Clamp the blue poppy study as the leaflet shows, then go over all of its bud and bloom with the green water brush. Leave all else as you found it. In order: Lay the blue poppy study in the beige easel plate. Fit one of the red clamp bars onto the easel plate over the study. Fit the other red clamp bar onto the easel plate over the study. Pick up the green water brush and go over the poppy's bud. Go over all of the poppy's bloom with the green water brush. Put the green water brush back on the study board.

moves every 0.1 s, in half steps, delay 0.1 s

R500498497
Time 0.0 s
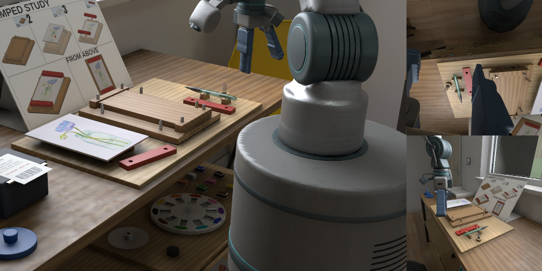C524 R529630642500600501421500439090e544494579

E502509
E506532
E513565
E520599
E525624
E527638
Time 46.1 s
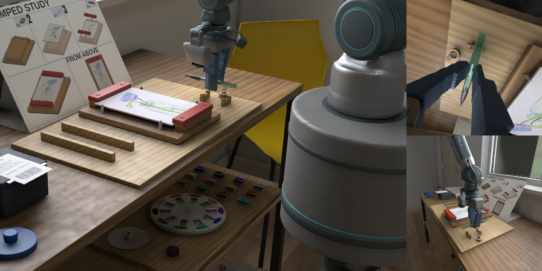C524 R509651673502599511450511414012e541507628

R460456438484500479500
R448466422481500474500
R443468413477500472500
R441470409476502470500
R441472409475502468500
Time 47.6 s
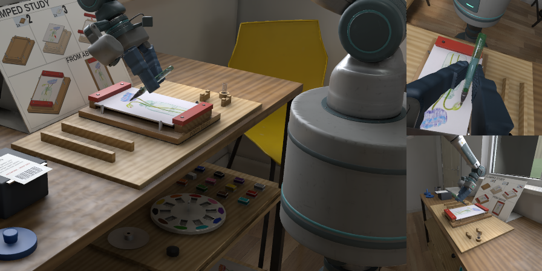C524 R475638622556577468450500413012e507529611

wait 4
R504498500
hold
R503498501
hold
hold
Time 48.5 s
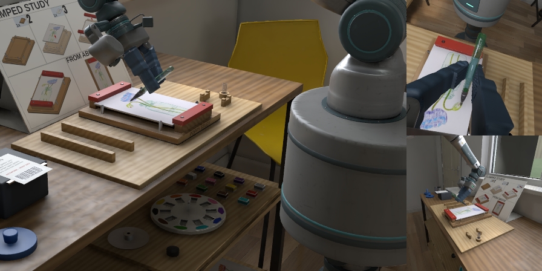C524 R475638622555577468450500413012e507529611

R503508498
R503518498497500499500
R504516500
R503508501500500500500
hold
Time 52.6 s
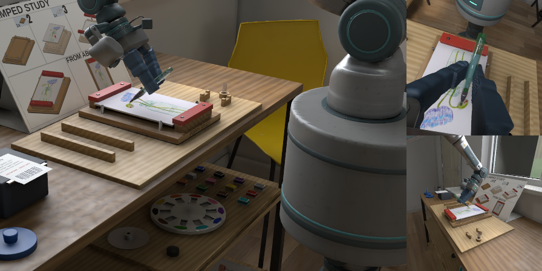C524 R475640627556577468450500413012e506532614

R496504530
R498506520
R502506508
R501504502
R502502499
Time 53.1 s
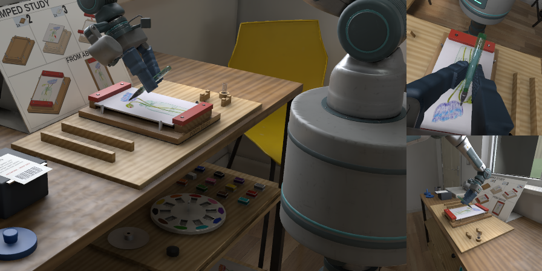C524 R474641632556576468450500413012e506536617

hold
hold
R500500500
R493500500
R486498499
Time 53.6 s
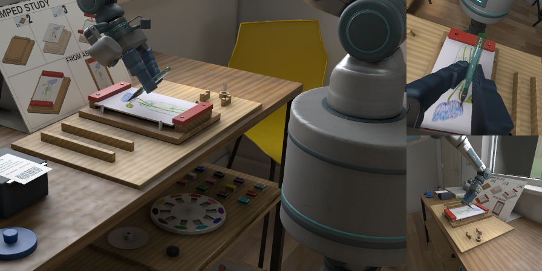C524 R473642632555577468450500413012e506536617

R485498502
R490500506
R497500511
R501498513
R502498515
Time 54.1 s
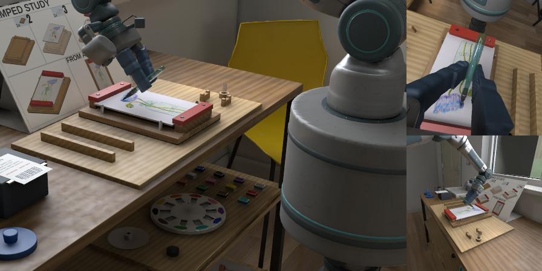C524 R470641634555577468450500413012e504539617

R502498515
R504498516
R507500517
R507498517
R507498517
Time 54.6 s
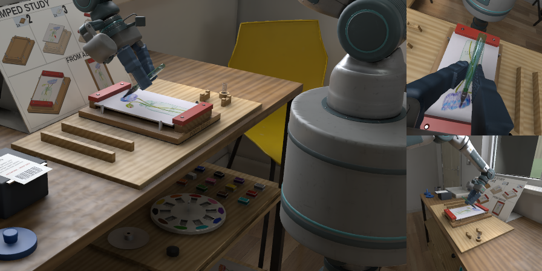C524 R470642638555577468450499413012e504541620

R505498518
R505498518
R506498515
R508498514
R511498515
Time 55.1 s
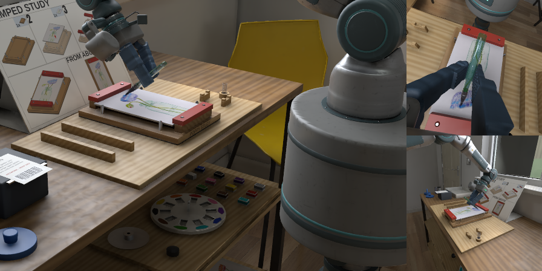C524 R471641643555577468450500413012e505542622

R509498516
R506498515
R505500513
R508498507
R513498502
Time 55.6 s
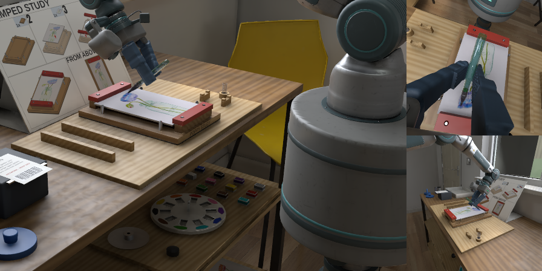C524 R472642647555577468450500413012e506543624

R518498495
R518498492
R519498489
R519498489
R518498487
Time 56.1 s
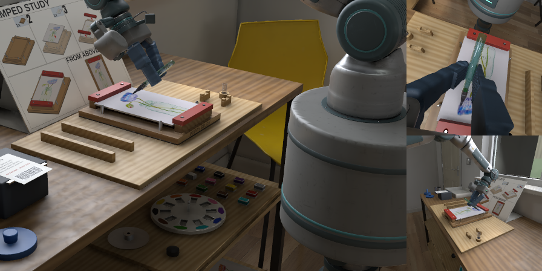C524 R476641645555577468450500413012e507540624

R515498487
R512498484
R507498484
R503498482
R501498481
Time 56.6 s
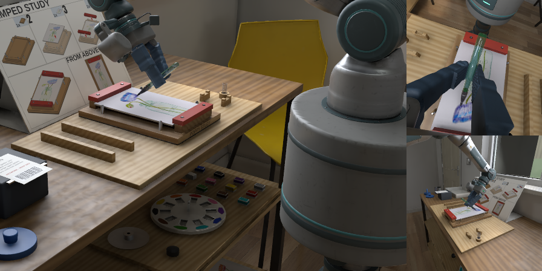C524 R478642642555577468450500413012e508536622

R498498480
R501498481
R503498482
R503498482
R501498481
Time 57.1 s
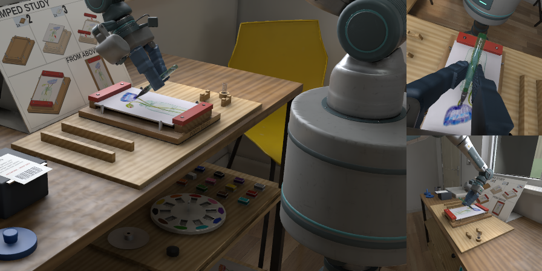C524 R477641637555577468450500413012e508535620

R496498481
R491498484
R490500487
R490500490
R491498492
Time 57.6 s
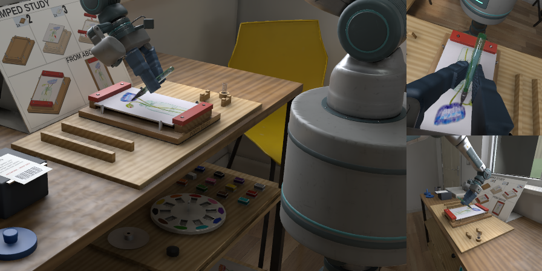C524 R475642633555577468450500413012e507535617

hold
hold
hold
R501498502
R497498506
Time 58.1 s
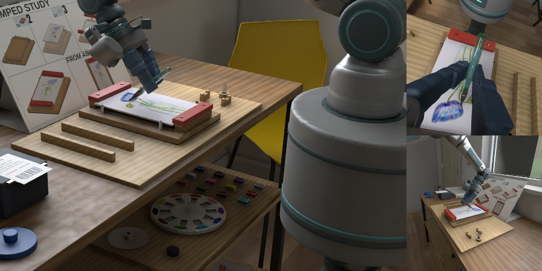C524 R474642632555577468450500413012e506536617

R494498510
R493498508
R496498509
R498498513
R501498518
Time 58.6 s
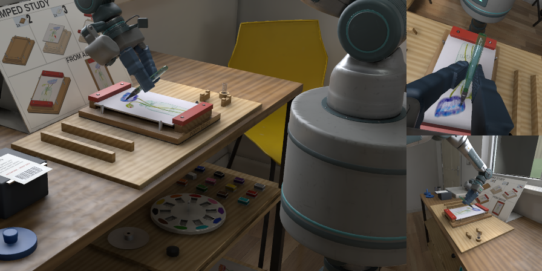C524 R472641634555577468450500413012e505538618

R504498519
R505498518
R506498519
R506498519
R505498518
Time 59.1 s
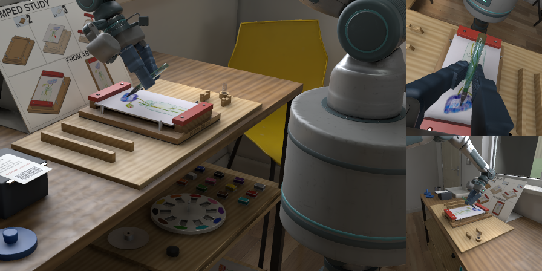C524 R472641639555577468450500413012e505540620

R507498517
R509498516
R509498516
R508498514
R509498508
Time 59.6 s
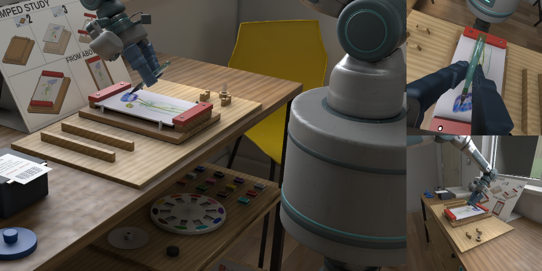C524 R473641644555577468450500413012e506541623

R514498497
R519498489
R517498486
R513498486
R506498483
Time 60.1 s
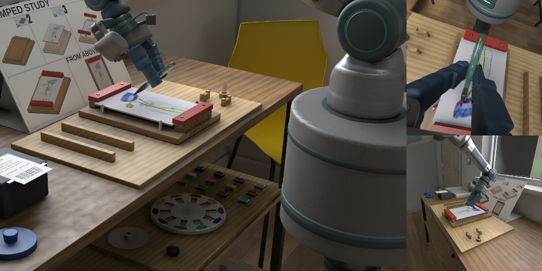C524 R476642643555577468450500413012e507538622

R502498483
R499498482
R499498482
R502498480
R503498482
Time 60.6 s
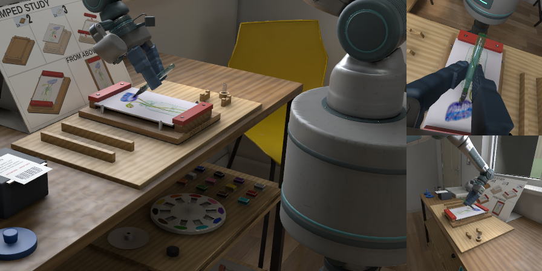C524 R476641638556577468450500413012e507537620

R500498484
R495498484
R491498484
R490498490
R491498496
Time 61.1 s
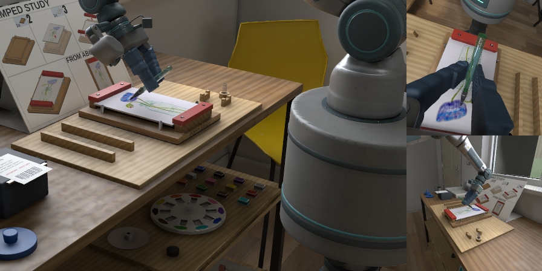C524 R474641634556577468450500413012e506536618

R498498504
R504500511
R509498516
R510498517
R508498518
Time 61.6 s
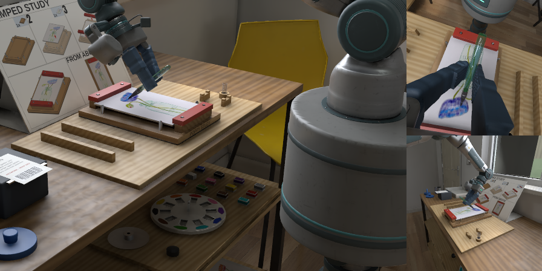C524 R473641636555577468450500413012e506537619

R505498520
R505498520
R506498519
R506498515
R505498509
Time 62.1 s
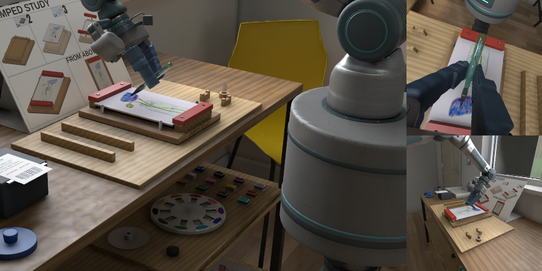C524 R474641641555577468450499413012e506539621

hold
hold
hold
R499500507
R496500514499500498500
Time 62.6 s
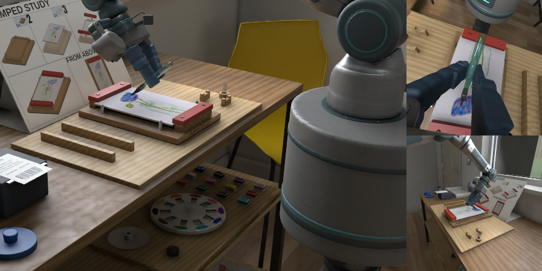C524 R474641642555577468450500413012e507539622

R497498518
R496498518
R497500515
R498498513
R499498507
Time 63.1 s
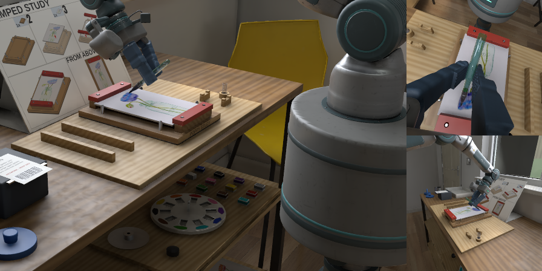C524 R472641647556577468450500413012e506543624

hold
hold
hold
R504480500500500500500
R509466504501500502500
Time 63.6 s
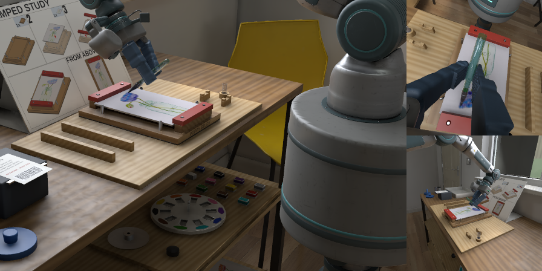C524 R472641648556576468450500413012e506544625

R523470512505500509500
R537490520511500515500
R552506530516498521500
R559516538519496526500
R563520542521498529500
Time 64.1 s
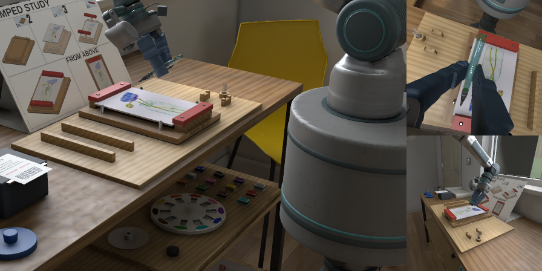C524 R480639653547585476451502413012e513531624

R565522541521498529500
R565522541523498528500
R563520542523498528500
R563522545523498528500
R562524543521498529500
